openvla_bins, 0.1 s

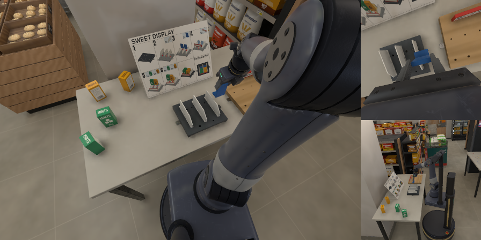R 186 -155 653, -12 24 96, 91 -36 20, 49. Base. Head -9 58. Camera 1505, 0 -52 -85

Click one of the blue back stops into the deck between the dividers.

107 132 125 128 128 128 90 128 128 128 128 128
